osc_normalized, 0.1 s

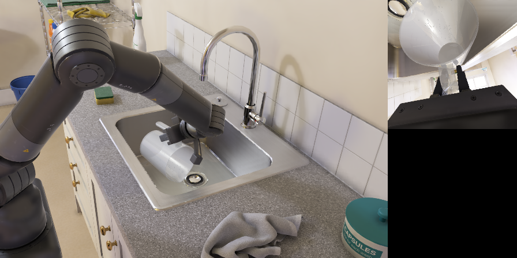R 509 58 218, -20 78 -60, -97 -25 0, 22. Camera 105 -851 830, 41 76 -51, 89 -46 3

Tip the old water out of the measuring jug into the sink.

[0.010, 0.027, -0.019, -0.090, -0.033, 0.048, 0.99]
